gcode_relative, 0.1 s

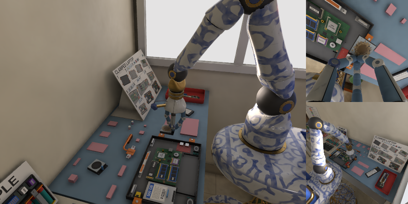R 394 -31 889, 1 0 -100, 0 -100 0, 3, tips 0 -11 147, 8 4 146, -7 4 146. Base. Camera 303 649 1401, 23 -84 -50, -97 -26 0

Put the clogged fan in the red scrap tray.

G91 G1 X-0.3 Y-26.6 Z6.4 A0.0 B0.0 C0.0 S0.0
